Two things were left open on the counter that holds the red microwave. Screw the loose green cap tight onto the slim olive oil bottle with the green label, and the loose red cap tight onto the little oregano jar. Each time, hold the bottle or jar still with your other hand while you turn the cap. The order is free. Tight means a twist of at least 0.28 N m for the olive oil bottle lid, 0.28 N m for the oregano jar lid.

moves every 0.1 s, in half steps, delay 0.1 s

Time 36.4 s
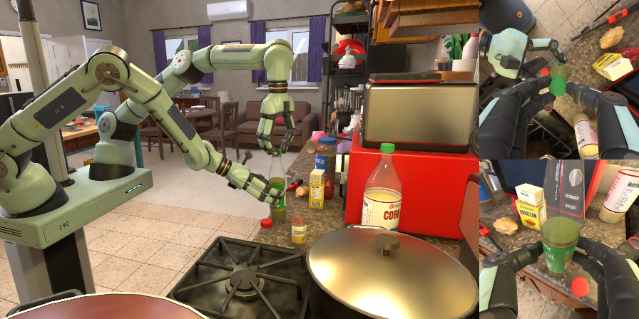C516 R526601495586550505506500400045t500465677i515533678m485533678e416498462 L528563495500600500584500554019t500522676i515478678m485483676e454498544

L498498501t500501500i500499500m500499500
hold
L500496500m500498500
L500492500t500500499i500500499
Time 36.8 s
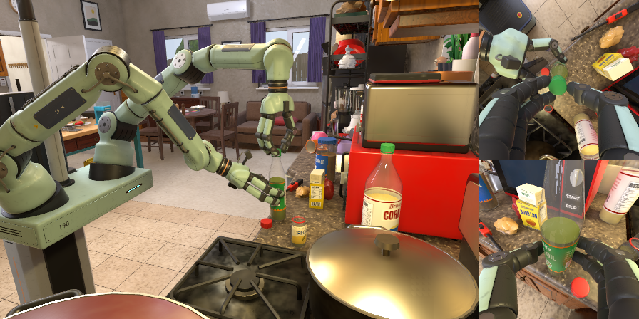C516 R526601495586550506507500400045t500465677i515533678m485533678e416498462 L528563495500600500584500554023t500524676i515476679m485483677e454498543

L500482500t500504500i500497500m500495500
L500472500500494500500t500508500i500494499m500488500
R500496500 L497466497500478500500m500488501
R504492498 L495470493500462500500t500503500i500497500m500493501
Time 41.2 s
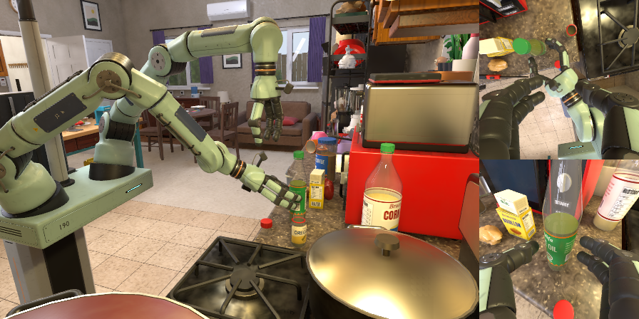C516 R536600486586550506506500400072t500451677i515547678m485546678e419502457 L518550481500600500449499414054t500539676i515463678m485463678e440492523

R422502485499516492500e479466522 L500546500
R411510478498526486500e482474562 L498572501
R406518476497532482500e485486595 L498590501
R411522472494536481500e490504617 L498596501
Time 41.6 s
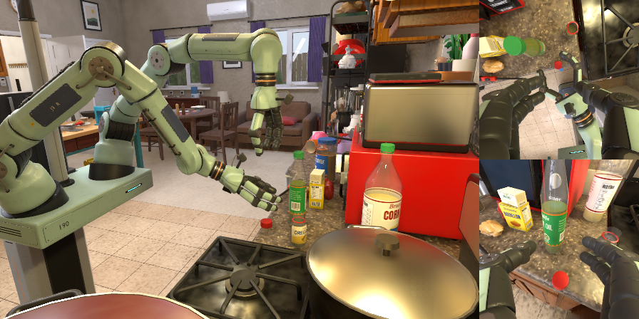C516 R520599483589545496496500400078t500448677i515549678m485550678e414495462 L518559481499600500449500414054t500539676i515463678m485463678e440491523

R416522470495536478500e497520612 L499602498
R426520472495534478500 L500612500
R438518476495528483500 L500616500
R462512486495520489500 L500610500
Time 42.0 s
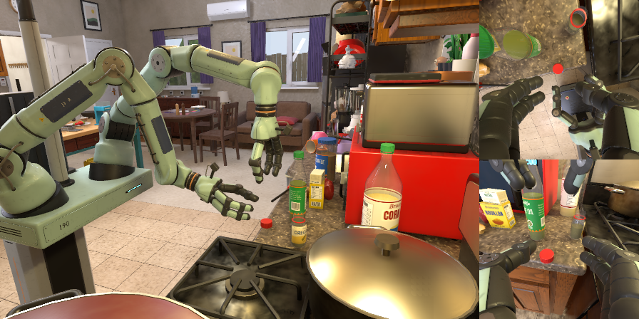C516 R502603477591532474473500404079t500448677i515550678m485550678e413497482 L517581481499600500449499414054t500539676i515463678m485463678e441494522

R480506493497512493500 L500598500
R492502497 L500574500
R497502499 L498550501
L498526501
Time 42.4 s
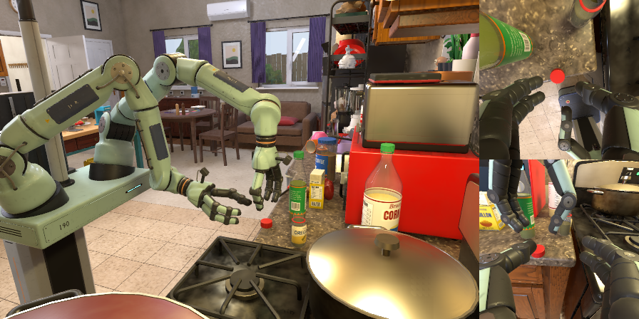C516 R496605474590526466464500407079t500448677i515550678m485550678e413501489 L517602481499600500449499414054t500539676i515463678m485463678e445500519

L500512500
L500504500500500500500
L500500500
hold
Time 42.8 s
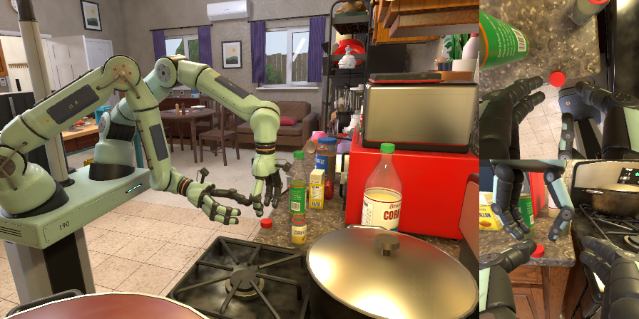C516 R496605474590526465464500407079t500448677i515550678m485550678e414501489 L517606481499600500449500414054t500539676i515463678m485463678e445501519

hold
L500506500t500499500i500502500m500502500
L500514500t500498500m500501500
L501526502t500492499i500506499m500506499
L501534502t500499500i500501500m500501500
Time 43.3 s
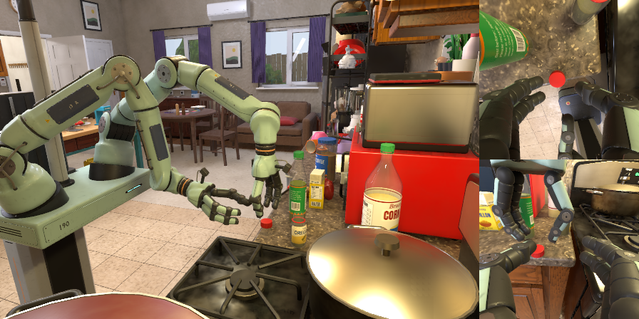C516 R496605474590526465464500407079t500448677i515550678m485550678e414501489 L517607481499600500449500414052t500539676i515464678m485464678e446502519

L501540502i500499500
L500540500499502498500
L500534500
L500524500
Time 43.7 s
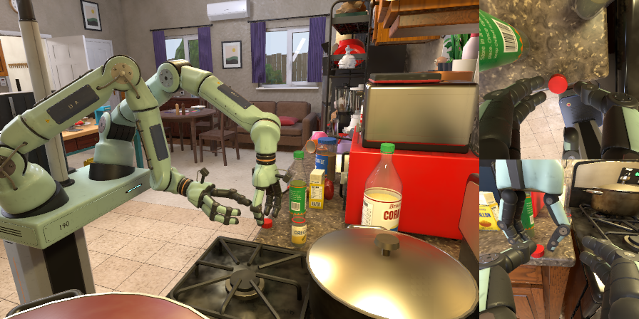C516 R496605474590526465464500407079t500448677i515550678m485550678e414501489 L517615481500600500448500414050t500537676i515465678m485465678e447505518

L500516500
L500510500
hold
hold
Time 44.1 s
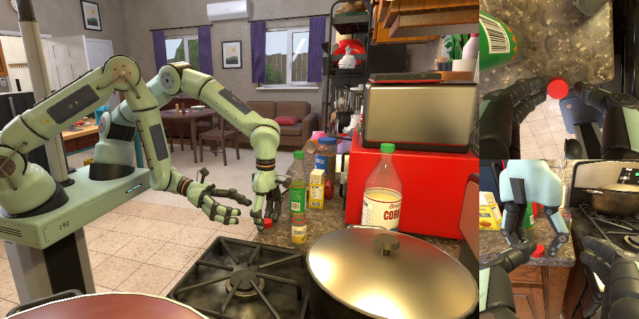C516 R496605474590526465464500407079t500448677i515550678m485550678e414501489 L518619481500600500448500415050t500537676i515465678m485465678e448507517

Lm500499501
hold
Lt500499501i500501501m500501501
L500500500t500496500i500505500m500504500
L500498500t500492500i500508500m500508500
Lt500494500i500505500m500505500
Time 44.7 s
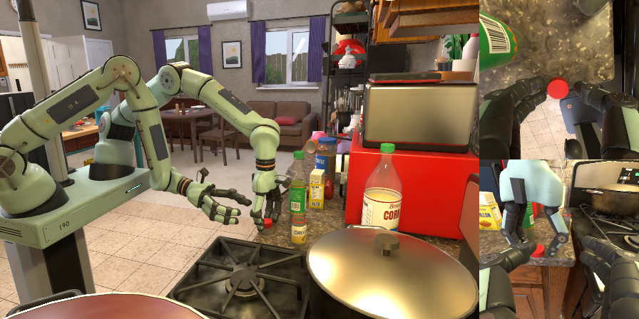C516 R496605474590526465464500407079t500448677i515550678m485550678e414501489 L518619481500600500448500415048t500536677i515466678m485466678e448507517

Lt500496500i500505500m500505500
Lt500496500i500505500m500504500
Li500502499m500502499
Lt500490497i500508498m500508498
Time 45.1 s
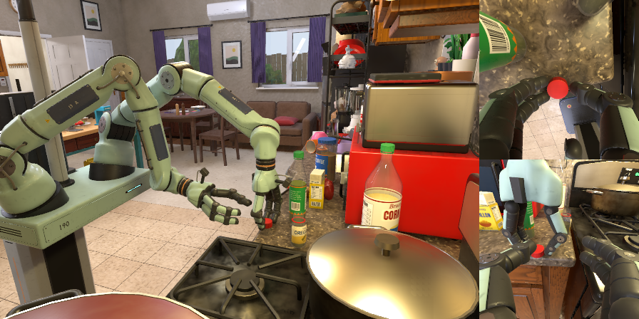C516 R496605474590526465464500407079t500448677i515550678m485550678e414501489 L518619481500600500448500415034t500529676i515473678m485473678e448507517

Lt500499500i500501500m500501500
Lt500493498i500506499m500506499
Lt500486496i500511497m500512497
Lt500484494i500513496m500513496
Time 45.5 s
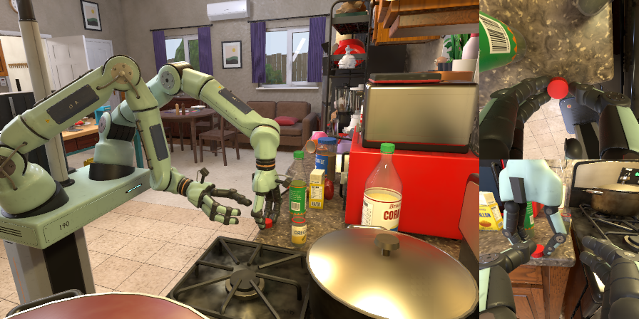C516 R496605474590526465464500407079t500448677i515550678m485550678e414501489 L518619481500600500448500415030t500527676i515475678m485474678e448507517

Lt500486496i500512497
Lt500489496i500509497m500509497
Lt500491497i500508498m500508498
Lt500493498i500506499m500506499
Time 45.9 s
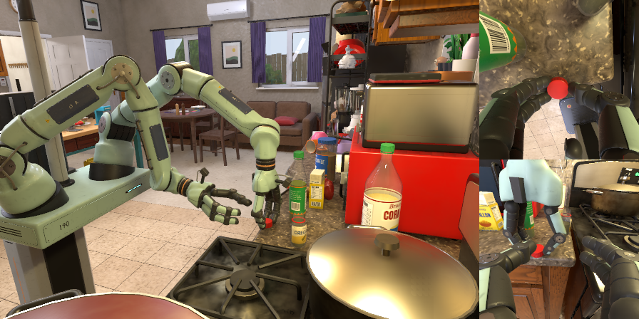C516 R496605474590526465464500407079t500448677i515550678m485550678e414501489 L518619481500600500448500415027t500526676i515476678m485476678e448507517

L500494500
L500488500500498500500t500494498i500506498
L499476498500494500500t500495499i500505499m500505499
L500464494500488500500t500496499i500504499m500504499
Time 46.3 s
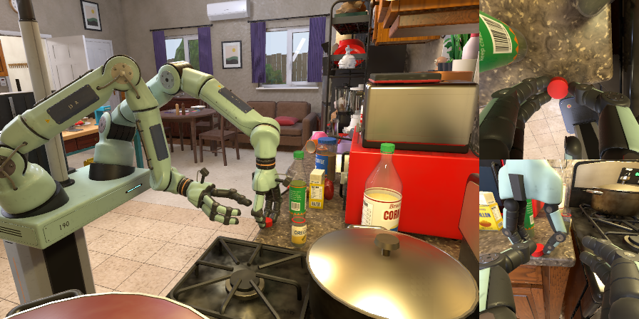C516 R496605474590526465464500407079t500448677i515550678m485550678e414501489 L518617481500600500449500414028t500526676i515475678m485475678e448506517

L500446489500472500500
R501500497 L499432483502456499500t500496499i500503499m500503499
R510500494 L501420476502442499500t500497499
R522502486 L500414470501430502500i500502499m500502499
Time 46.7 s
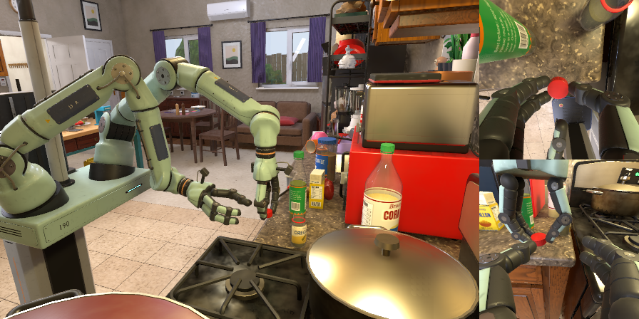C516 R497605474590526465464500407079t500448677i515550678m485550678e414501488 L518604479501600500472500404029t500527676i515475678m485475678e443501515

R541506474 L500410470501424502500
R558508463 L500410470500422500500
R572510455 L500410468500422500500t500495499i500504499m500504499
R580512452 L500412468501424502500t500493499i500505499m500505499
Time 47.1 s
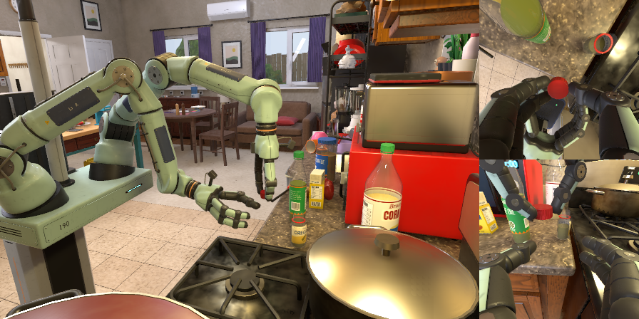C516 R505606469590525465464500407079t500448677i515550678m485550678e417504484 L518588473501600500520500402029t500527676i515475678m485475678e439500511

R571514458 L501422471501430502500t500493498i500506498
R557514465 L501434476500440500500t500494498i500505499
R537510480 L499452483500458500500t500496499i500504499m500504499
R520506490 L498468490501474502500t500497499i500503499m500503499
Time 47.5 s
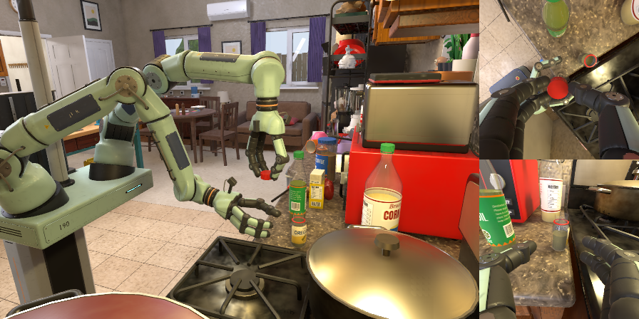C516 R520609460590525465463500407079t500448677i515550678m485550678e422510477 L518570467501600500566499425028t500526676i515475678m485475678e439503508

R507504497 L501486497501486502500t500498499
Li500502499m500502499
R500500500
Lt500494498i500503499m500503499
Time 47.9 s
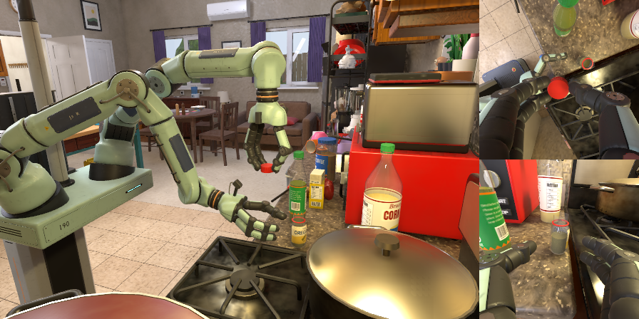C516 R522610459590526465464500407079t500448677i515550678m485550678e423512476 L518566465500600500575500434029t500527677i515476678m485475678e440506508

Rt500502500i500498500m500498500 Lt500492498i500506499m500506499
R504500498t500505500i500495500m500495500 Lt500491497i500507498m500507498
R507502497 Li500508498
R515504494t500505500i500495500m500495500 Lt500492498i500507498
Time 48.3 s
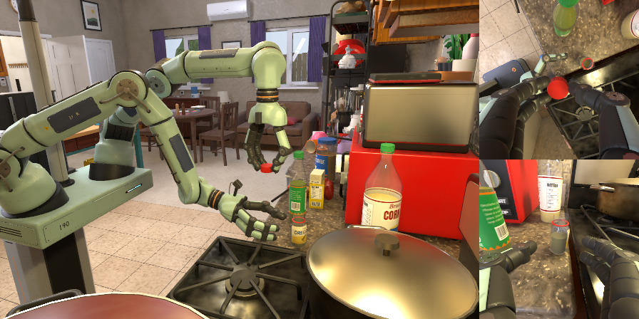C516 R523610458590526465464500407075t500450677i515548678m485548678e423512475 L518566465500600500575500434028t500526676i515476678m485475678e440506508

R520506492t500505500i500495500m500495500 Lt500493498i500506498
R528506490t500505500i500495500m500495500 Lm500506498
R532506489t500505500i500495500m500495500 Lt500494499i500505499m500505499
R533506486t500505500i500495500m500495500
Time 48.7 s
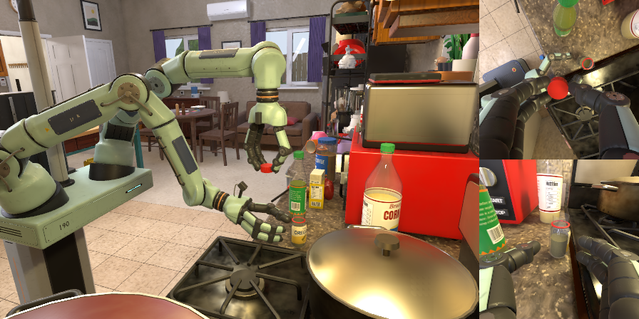C516 R527611457590526465464500407063t500456677i515542678m485542678e424514474 L518566465500600500575500434028t500526676i515476678m485475678e440506508

R531508487t500505500i500495500m500495500 Lt500494498
R528508489t500505500i500495500m500495500 Li500504499m500504499
R522506491t500506500i500495500m500495500 Lt500496499i500503499m500503499
R517504493t500506500i500495500m500495500 Lt500497499
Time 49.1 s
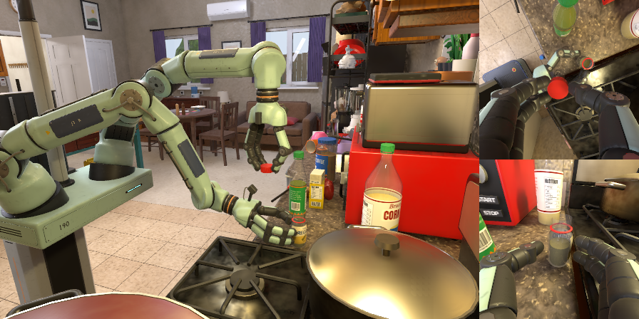C516 R534613454590526465464500407051t500462677i515536678m485537678e426519472 L518566465500600500575500434028t500526676i515476678m485475678e440506508

R511502495t500506500i500495500m500495500
Rt500506500i500495500m500495500
Rt500501500i500499500m500499500 Lt500495499
Rt500510497i500493498m500494498 Li500504499
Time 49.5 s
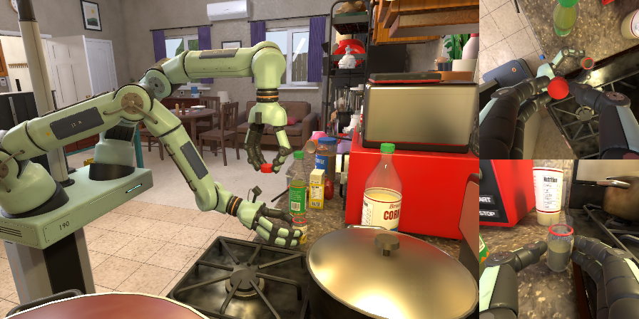C516 R537613453590526465464500407041t500468677i515531679m485532678e427520471 L518566465500600500575500434029t500527676i515476678m485475678e440506508

Rt500519493i500486496m500487496 Lt500494498m500504499
Rt500526490i500481494m500481494 Lt500495498
Rt500524491 Lm500503499
Rt500524491i500480494m500481494 Lt500496499
Lt500494499m500504499
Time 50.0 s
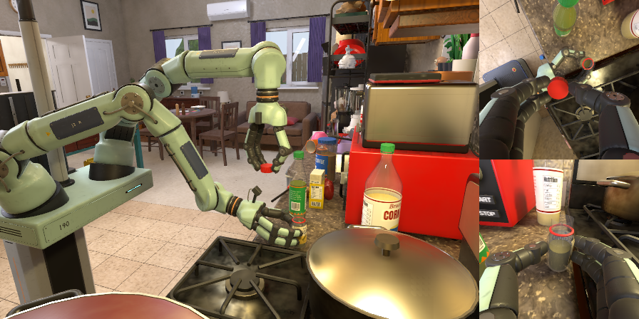C516 R537613453590526465464500407038t500470676i515531678m485531678e427520471 L518566465500600500575500434029t500527676i515476678m485475678e440506508

Li500505499m500505499
Lt500493498
Lt500495498m500504499
R500496500 Lt500496499i500504499m500503499
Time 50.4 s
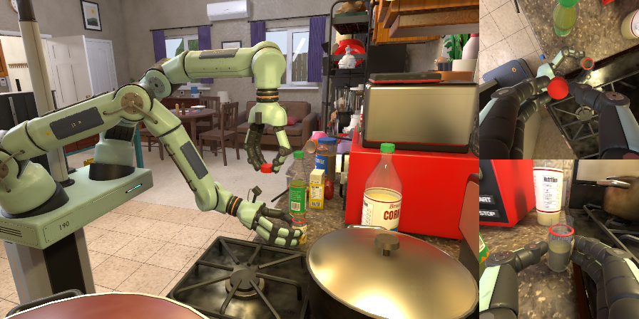C516 R537613453590526465464500407038t500470676i515530678m485531677e427520471 L518566465500600500575500434029t500526677i515476678m485475678e440506508

R498494501 Lt500497499i500503499
R491490504 L499502498
R482490508 L499510498t500497499m500502499
R468490511 L500526494
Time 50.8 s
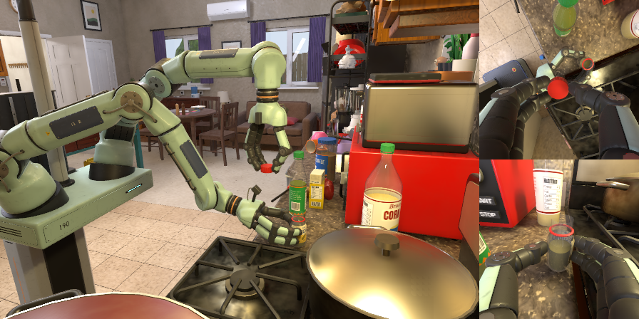C516 R536612453590526465464500407038t500470676i515530678m485531677e427519471 L518566465500600500575500434029t500527677i515476678m485475678e440506508

R457492516 L502544488t500496499m500503499
R448496520 L502564484t500494499i500504499
R446500520 L503574481t500494498m500504499
R500500500 L500500500
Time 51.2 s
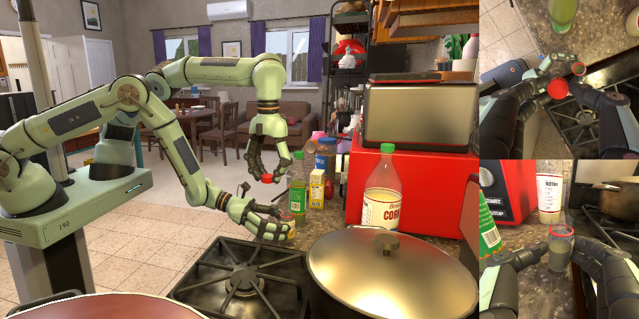C516 R527611457590526465464500407038t500470676i515530678m485531677e424514473 L518575463500600500575501434029t500527677i515476678m485475678e441509506

hold
Li500505498
hold
hold
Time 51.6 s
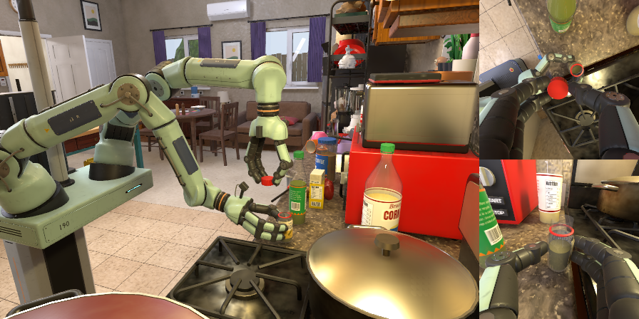C516 R527611457590526465464500407038t500470676i515530678m485531677e424514473 L518575463500600500575500434029t500526676i515476678m485475678e440508506

Li500505499m500505499
Re501500487 Lt500493498i500506499m500506499
Re504500464
Re505502450
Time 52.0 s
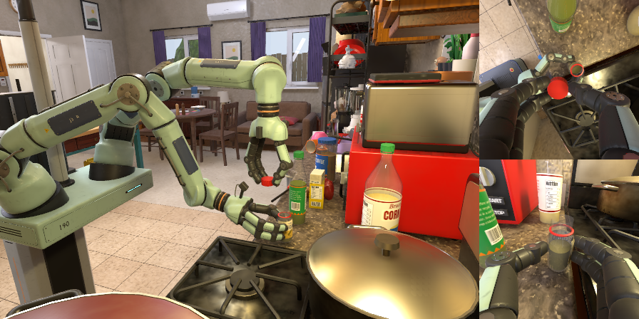C516 R527611457590526465464500407038t500470676i515530678m485531677e425514472 L518575463500600500575500434028t500526676i515476678m485475678e440508506

Re506506446 Lt500494498i500505498m500505498
Re505508444 Lt500495499i500504499m500504499
Re505510444 Lm500503499
Re505514444 Lt500496499
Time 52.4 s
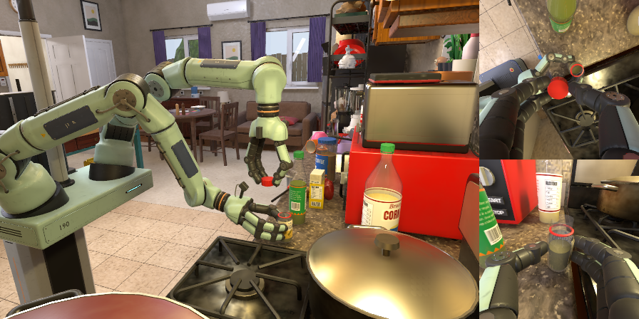C516 R527611457590526465464500407038t500470676i515530678m485531677e426515461 L518575463500600500575500434028t500527676i515476678m485475678e440508506

Re503516445 Li500503499
Re502518447
Re502520452 Lt500496499m500502500
hold
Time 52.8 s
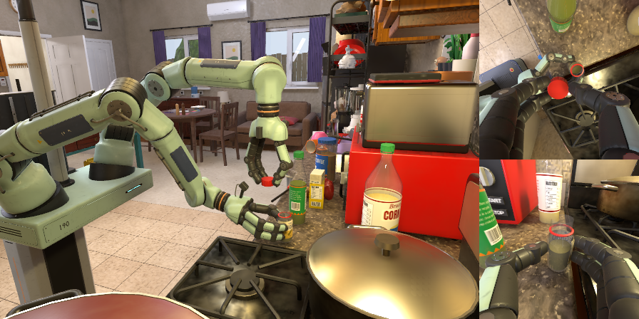C516 R527611457590526465464500407037t500470676i515530678m485531677e427519450 L518575463500600500575500434029t500527677i515476678m485475678e440508506

hold
Lt500497499i500503499m500503499
hold
hold
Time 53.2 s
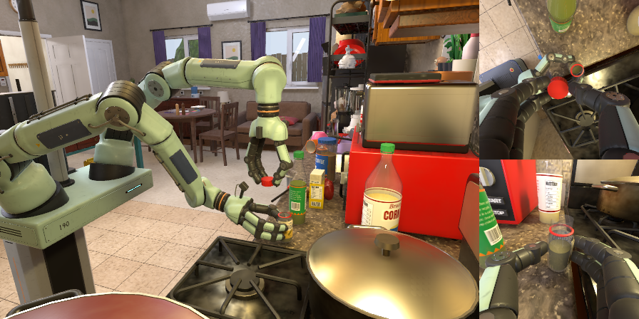C516 R527611457590526465464500407037t500470676i515530678m485531677e427520447 L518575463500600500575500434029t500527677i515475678m485475678e440508506

R494498502 L499506498
R487498505 L500516496t500496499
R478498509 L502530490t500495499
R472500510 L504538490
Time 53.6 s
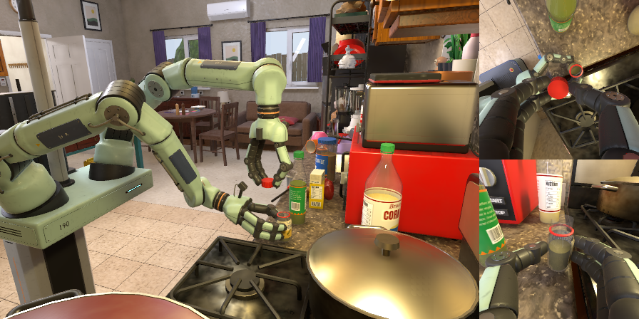C516 R526611457590526465464500407037t500470676i515530678m485531677e427520447 L518577463500600500575500434029t500527677i515476678m485475678e440509505

R472502510 L505544487
R473506509 L505546487t500496499
R482508508 L506540489t500497499
R489510505500500500500 L508530492
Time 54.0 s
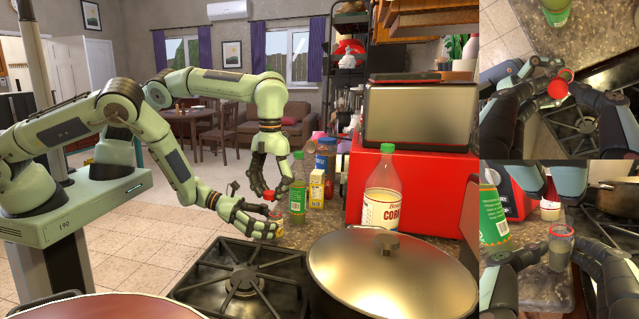C516 R520611459590526465464500407037t500470676i515530678m485531677e426518447 L519586460500600500575501434029t500527677i515475678m485475678e442514503

R494508502 L505520496
R497506499 L504512498
L502506499
hold
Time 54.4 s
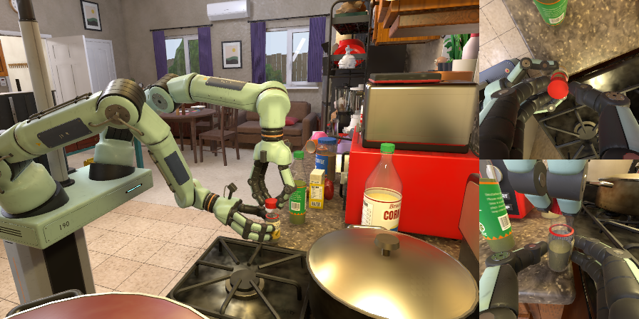C516 R518613460590526465464500407037t500470676i515530678m485531677e427519448 L521591459500600500575500434029t500527677i515475678m485475678e444518503

hold
hold
L499500498
L498504496
L497508497
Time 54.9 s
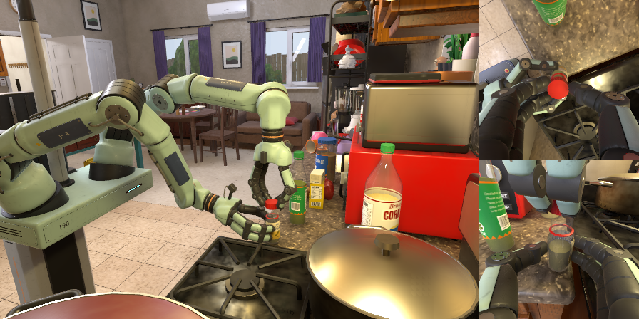C516 R518613460590526465464500407037t500470676i515530678m485531677e427520448 L521592459500600500575500434029t500527677i515475678m485475678e444518503

L497508499
L500508500
L500508500
L500508500
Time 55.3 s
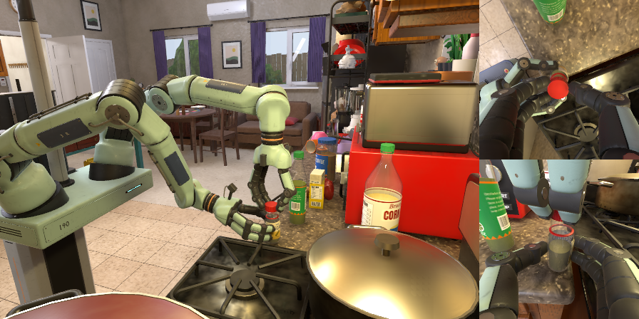C516 R518613460590526465464500407037t500470676i515530678m485531677e427520448 L520594458500600500575500434029t500527677i515475678m485475678e443518502

L500508500
L500508500
Lt500496499
L500504500
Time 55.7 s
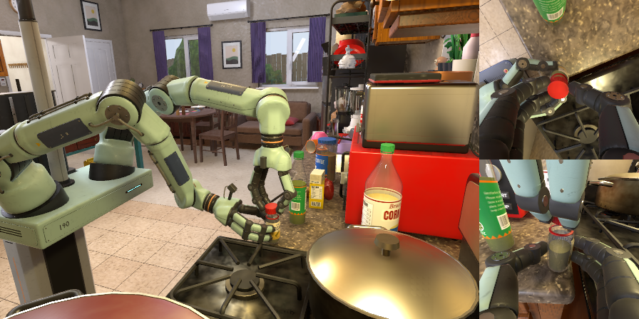C516 R518613460590526465464500407037t500470676i515530678m485531677e427520448 L520595458500600500575500434029t500527676i515476678m485475678e443519502

Lt500495499m500504499
Li500504500
hold
Lt500496499i500504499
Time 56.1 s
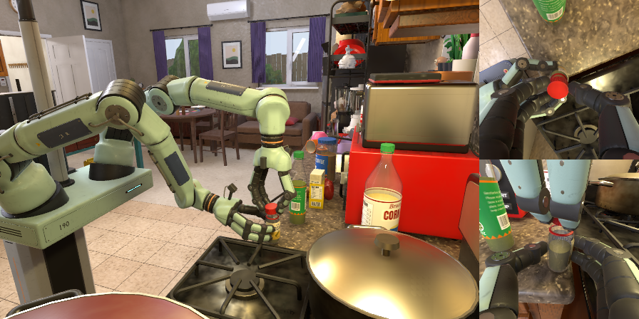C516 R518613460590526465464500407037t500470676i515530678m485531677e427520448 L520595458500600500575500434029t500526676i515475678m485475678e443519502

L499500503m500504499
L499498503t500497499i500503499m500503499
L500494500t500498499
L500492500t500497499
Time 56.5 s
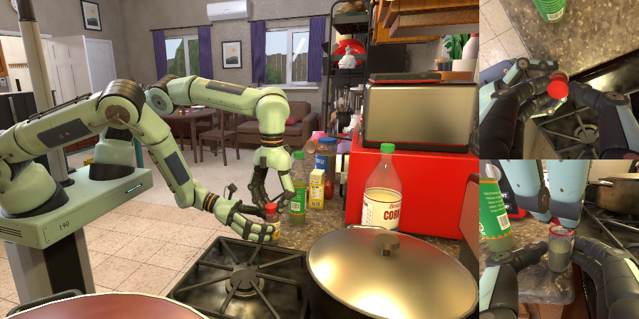C516 R518613460590526465464500407037t500470676i515530678m485531677e427520448 L520594458500600500575500434029t500527676i515475678m485475678e443518502

L500492500t500496499m500504499
Lt500494499i500504499m500505499
Lt500493498i500505499
hold
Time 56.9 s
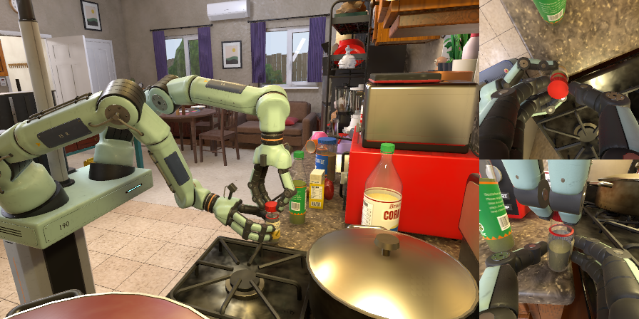C516 R518613460590526465464500407037t500470676i515530678m485531677e427519448 L520593458500600500575500434029t500527676i515476678m485475678e443518502

Lt500495499i500504499m500504499
Lt500496499
Lt500497499i500503499m500503499
L501500502t500497499i500502499m500502499
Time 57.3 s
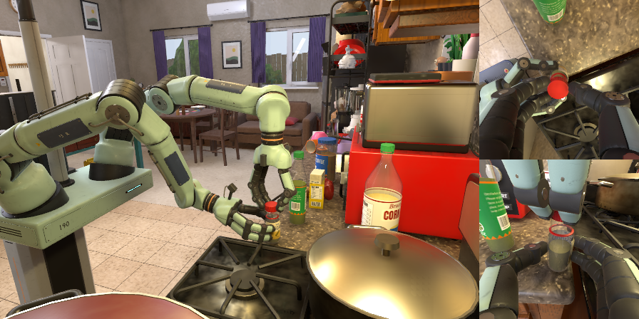C516 R518613460590526465464500407037t500470676i515530678m485531677e427520448 L520593458500600500575500434029t500527677i515475678m485475678e443518502

Lt500498499
L501502502t500497499
L500504500t500495499i500504499m500504499
L500506500t500492498i500505499m500506499
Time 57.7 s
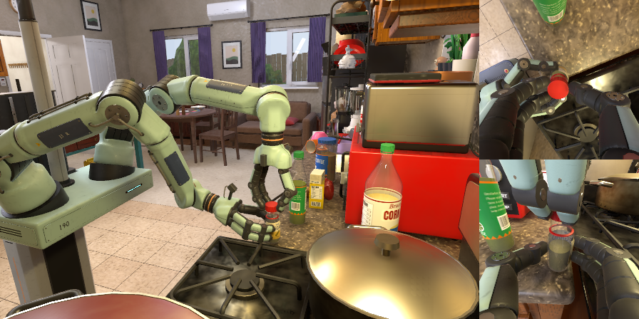C516 R518613460590526465464500407037t500470676i515530678m485531677e427520448 L521594459500600500575500434029t500527676i515475678m485475678e444519502

L500506500i500506499
L500506500t500493498
L500506500t500495499i500505499m500505499
L500506500t500496499i500503499m500503499
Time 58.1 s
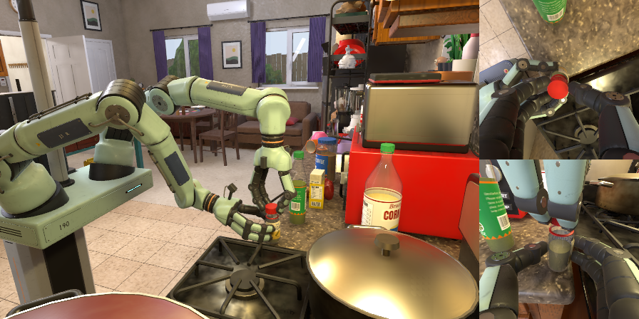C516 R518613460590526465464500407037t500470676i515530678m485531677e427520448 L521595459500600500575500434028t500526676i515476678m485475678e444519502

L500504500t500497499i500502499m500502499
Lt500498499
Li500501499m500501499
Lm500502499
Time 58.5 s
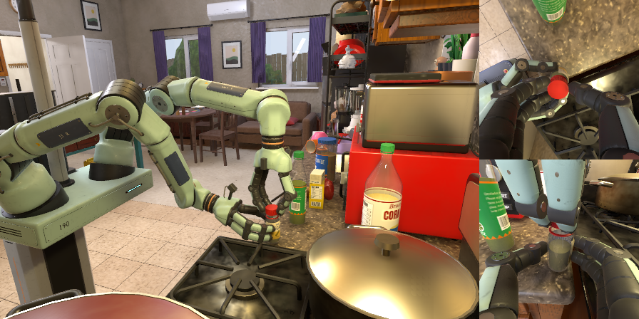C516 R518613460590526465464500407037t500470676i515530678m485531677e427520448 L521596459500600500575500434030t500527676i515475678m485475678e444519502

Lt500495499i500504500m500504499
L500500500t500491497i500507498m500507498
L498506501t500483494i500513496m500513496
L498510501t500477491i500518494m500518494
L499510498i500518494m500518494
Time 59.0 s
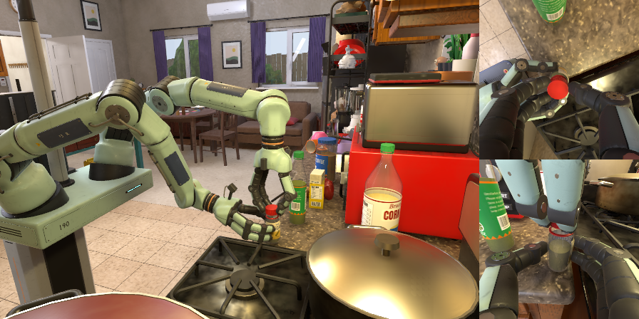C516 R518613460590526465464500407037t500470676i515530678m485531677e427520448 L521596459500600500575500434028t500526676i515476678m485475678e444519502

L500508500500504500500t500477491m500518494
L500506500500522500500
L500506500500546500500i500518494
L499506498500568500500
